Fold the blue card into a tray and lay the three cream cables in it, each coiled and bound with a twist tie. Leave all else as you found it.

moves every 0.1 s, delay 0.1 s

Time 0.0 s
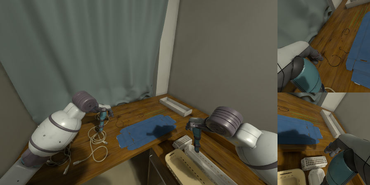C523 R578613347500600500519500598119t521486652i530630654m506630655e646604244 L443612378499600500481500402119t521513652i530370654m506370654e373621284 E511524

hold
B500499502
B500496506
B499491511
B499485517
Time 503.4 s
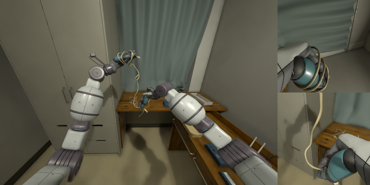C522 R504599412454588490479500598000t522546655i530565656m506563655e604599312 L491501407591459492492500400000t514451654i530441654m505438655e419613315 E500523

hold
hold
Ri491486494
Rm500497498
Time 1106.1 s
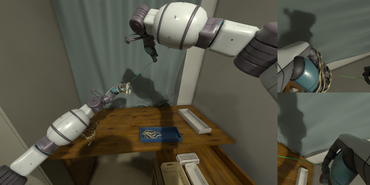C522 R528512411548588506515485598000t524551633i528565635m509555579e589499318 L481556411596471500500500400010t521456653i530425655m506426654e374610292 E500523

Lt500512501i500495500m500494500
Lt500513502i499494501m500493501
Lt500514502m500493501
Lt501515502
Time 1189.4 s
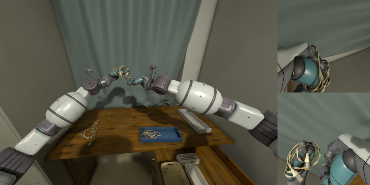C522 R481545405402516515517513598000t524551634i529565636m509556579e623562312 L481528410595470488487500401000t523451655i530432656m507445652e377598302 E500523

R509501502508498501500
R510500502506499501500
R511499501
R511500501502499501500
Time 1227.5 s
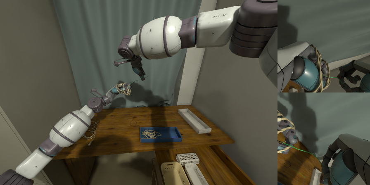C522 R509543411549587501504497600000t523551634i529565636m509556579e573484315 L481557411596470500500500400007t522453653i530425654m506427653e379615291 E500523

R488505498500501496500
R487504497501502495500
R487504497501502495500
R490504497501501496500
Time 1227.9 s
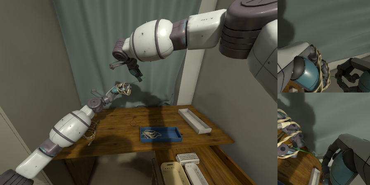C522 R504545410554584500505496600000t523551634i529565636m509556579e566485316 L481557411596470500500500400007t522453653i530425654m506427653e379615291 E500523

R496501499
hold
R501499500
hold
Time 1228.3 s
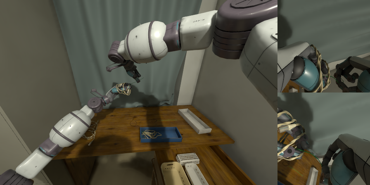C522 R502545410557582501506495600000t523551634i529565636m509556579e562485317 L481557411596470500500500400007t522453653i530425654m506427653e379615291 E500523

hold
hold
R499500500
R499500500
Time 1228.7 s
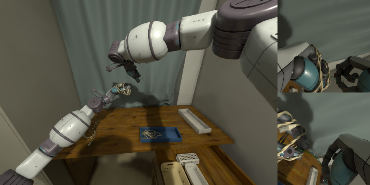C522 R502545410557582501506495600000t523551634i529565636m509556579e562485317 L481557411596470500500500400007t522453653i530425654m506427653e379615291 E500523

Re498497498
hold
hold
hold
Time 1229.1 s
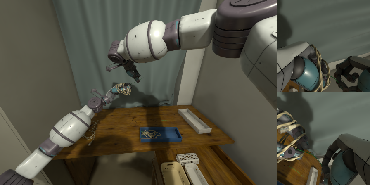C522 R501545410557582501506495600000t523551634i529565636m509556579e561484316 L481557411596470500500500400007t522453653i530425654m506427653e379615291 E500523

hold
R501502498502503502500
R501502495505506504500
R502502494507507504500
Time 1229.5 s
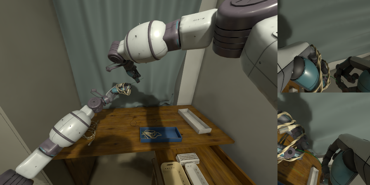C522 R501546409555583501509494599000t523551634i529565636m509556579e562484316 L481557411596470500500500400007t522453653i530425654m506427653e379615291 E500523

R501501494507507504500
R500502496
R500501499501502501500
hold
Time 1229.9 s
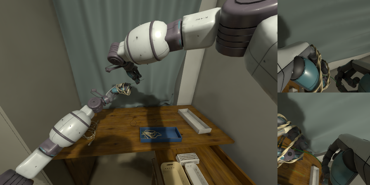C522 R502546407552586503516486598000t523551634i529565636m509556579e563483316 L481557411596470500500500400007t522453653i530425654m506427653e379615291 E500523

hold
hold
hold
hold
R501500499
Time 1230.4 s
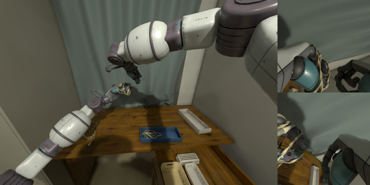C522 R502546407552586503517487598000t523551634i529565636m509556579e563483316 L481557411596470500500500400007t522453653i530425654m506427653e379615291 E500523

L500500500
hold
hold
hold
R494500500500500496500
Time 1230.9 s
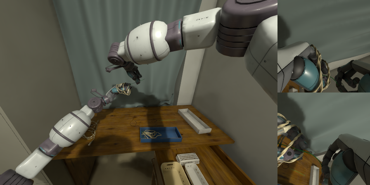C522 R502547407552586503517487598000t523551634i529565636m509556579e564483316 L481557411596470500500500400007t522453653i530425654m506427653e378615291 E500523

R489501499500500493500
R484503499500500491500
R484503499500500491500
R486503499499500492500e474500500
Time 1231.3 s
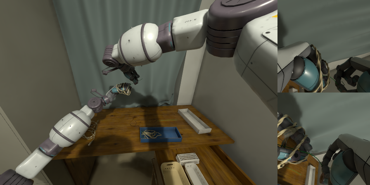C522 R498547407559580502516485598000t523551634i529565636m509556579e557484316 L481557411596470500500500400007t522453653i530425654m506427653e379615291 E500523

R488504499499500493500
R490505500499500494500
R492507501
R496509502500499500500
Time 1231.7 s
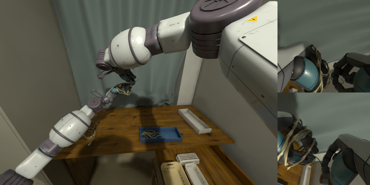C522 R494548407566575501515485598000t523551634i529565636m509556579e547485317 L481557411596470499500500400007t522453653i530425654m506427653e378615291 E500523

R500509502500499504500
R503508500500499506500
R505508499500499508500
R505510500500499509500
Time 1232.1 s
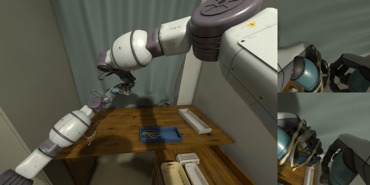C522 R493552407563578502514486598000t523551634i529565636m509556579e548486318 L481557411596470500500500400007t522453653i530425654m506427653e378615291 E500523

R505510501500500509500
R504510500500500509500e518501500 L500500500
R504508500500500509500
R503504500
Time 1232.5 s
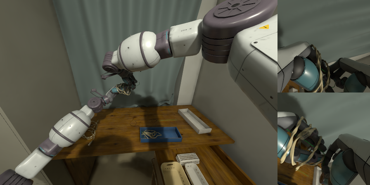C522 R494556407553584502515488598000t523551634i529565636m509556579e556488319 L481557410596470500500500400007t522453653i530425654m506427653e378615291 E500523

hold
hold
hold
R499501500
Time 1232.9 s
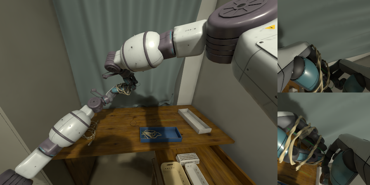C522 R495557407549587503516488598000t523551634i529565636m509556579e559488319 L481556410596470500500500400007t522453653i530425654m506427653e378615291 E500523

hold
hold
R500500500
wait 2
R503496500
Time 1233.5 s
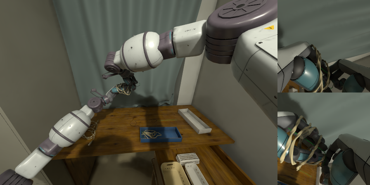C522 R495558407549587503516488598000t523551634i529565636m509556579e559488319 L481556410596470500500500400007t522453653i530425654m506427653e378615291 E500523

R506492500500500501500
R508488500500500504500
R508488500500500506500
R508487500500500509500
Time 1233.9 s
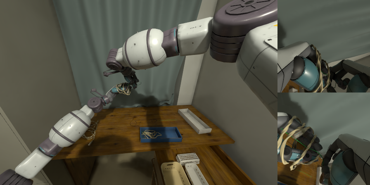C522 R497554407546588503516489598000t523551634i529565636m509556579e562487318 L481556410596470500500500400007t522453653i530425654m506427653e378615291 E500523

R507488500500500511500
R508488500500500513500
R506489500500500513500e526500495 Lt500503501m499499501
R504493500500500509500 Lt500505501i500498501m499498501
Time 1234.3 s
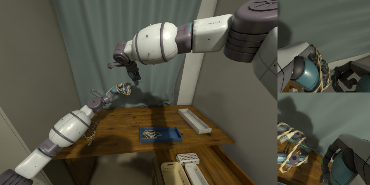C522 R499549407532595503517491598000t523551634i529565636m509556579e572487316 L481557410596470500500500400007t522453653i530425654m506427654e378615291 E500523

Lt500509501i500496501m500494501
Lt500511500i500495500m500493500
Lt500511500i500495500m500492500
Lt500512500i500495500m500492500
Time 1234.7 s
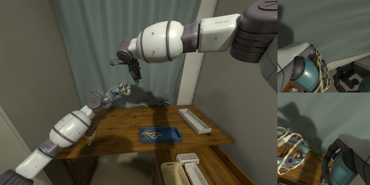C522 R499549408526596503518492598000t523551634i529565636m509556579e576487316 L481557411596470500500500400012t521456653i530423654m506424654e378615291 E500523

R501500500 Lt500515501i500494501m500492501
Lt500517502m500491502
Lt500519502i501493501m500490502
Lt501520502m499489502
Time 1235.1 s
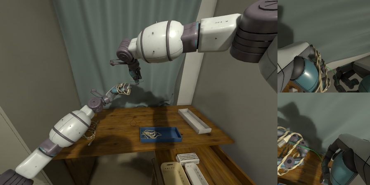C522 R499549408526596503518492598000t523551634i529565636m509556579e576487316 L481557411596470500500500400013t521456651i530422654m506423653e378615291 E500523

Lt501521502i501492501m499489502
Lt501522502m499488502
Lt501523502i500492501
Lt501524502i500491501m499487502
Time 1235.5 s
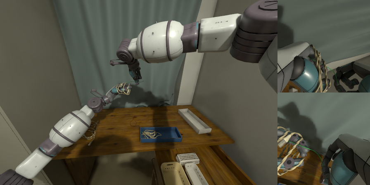C522 R499549408526596503518492598000t523551634i529565636m509556579e577487316 L481557411596470500500500400017t521459652i530421654m506422654e379615291 E500523

Lt501525502
Lt501526502i500491502m499487503
Lt502527502i500491502m499487503
Lt502527502i500490502m500487502
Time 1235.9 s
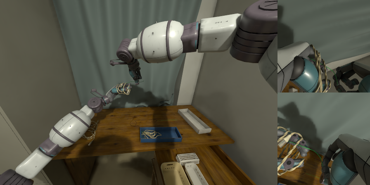C522 R499549408526596503518492598000t523551634i529565636m509556579e577487316 L481557411596470500500500400020t521461652i530420654m506420655e378615291 E500523

Lt502527501m500487501
Lt502527501
Lt502528501
Li501492501m499486502
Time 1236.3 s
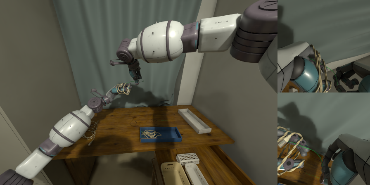C522 R499549408526596503518492598000t523551634i529565636m509556579e577487316 L481557411596470500500500400022t521462653i530419655m506420654e378615291 E500523

Lt502529501
hold
Lt502529500m499485501
hold
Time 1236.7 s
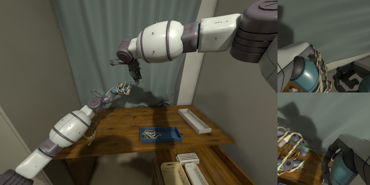C522 R499549408526596503518492598000t523551634i529565636m509556579e577487316 L481557411596470500500500400024t521464653i530419655m506420655e378615291 E500523

R502501499498497500500 Lt503529500i500492500
R505503499494492501500
R508505500492491503500 Lt503530500m499484502
R508508501494492503500 Li501490501
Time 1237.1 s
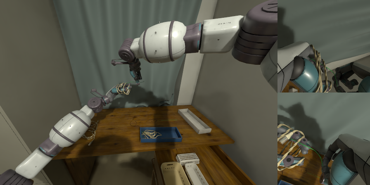C522 R500549407526597501513496599000t523551634i529565636m509556579e579488316 L481557411596470500500500400023t521464653i530420654m506420654e379615291 E500523

R506509502496494503500 Lm499483502
R503511501497496503500 Lt503531500
R502509501498497502500 Li500489502
Lt502532500m499483502
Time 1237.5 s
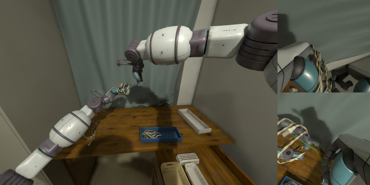C522 R503554408522598496503504600000t523551634i529565636m509556579e584493317 L481557411596470500500500400023t522464653i530420654m506420654e378615291 E500523

Li500489502
Lm499483502
Lm499483502
Lt501532500
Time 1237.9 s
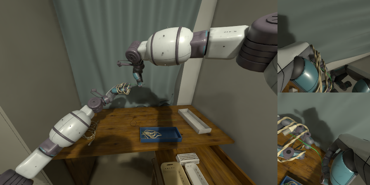C522 R503554408522598496502504600000t523551634i529565636m509556579e585494317 L481557411596470500500500400025t522464653i530419655m506419654e378615291 E500523

hold
L500501501
hold
Lt501532500
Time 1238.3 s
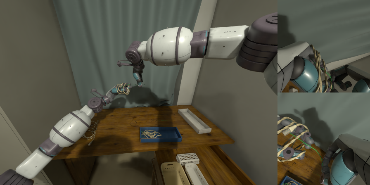C522 R503554408522598496502504600000t523551634i529565636m509556579e585494317 L481557411596470500500500400025t522465653i530419655m506419655e379615291 E500523

Lt501533500
Li501491500
hold
hold
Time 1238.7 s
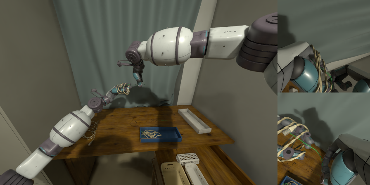C522 R503554408522598496502504600000t523551634i529565636m509556579e585494317 L481557411596470500500500400026t522465653i530420654m506419655e379615291 E500523

R499498499499500496500 Lt501532500
R498494498497500490500e478490501 Lt500516501i500493501m499492501
R495491498496499485500e467486501 Lt501498499i500501500m500501499
R493491498496498483500e464487501 Lt502489497i500505499m500505498
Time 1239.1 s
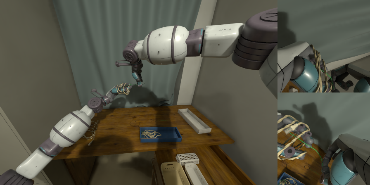C522 R503553407528596494502506600000t523551634i529565636m509556579e581492317 L481557411596471500500500400026t521466654i530420654m506419655e378615291 E500523

R491497499496498483500 Lt501493498i500503499m500504499
R491499500497498483500 Lt500499500i500500501m500500501
R493500501498498488500 Lt499504501i500498501
R497501500499499494500 Lt499505501m500498501
